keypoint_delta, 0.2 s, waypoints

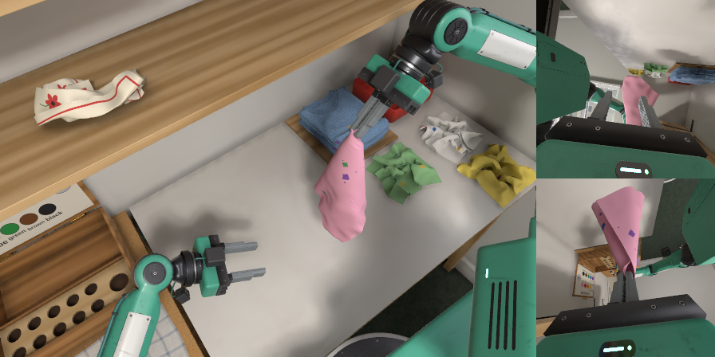R 131 507 462, -58 71 -41, 57 0 -82, 3. L -75 730 312, 89 37 27, -29 1 96, 50. Base. Camera 938, -5 81 58, 100 7 0

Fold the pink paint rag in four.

R501500499502501500496501507 L500500500 B500500500
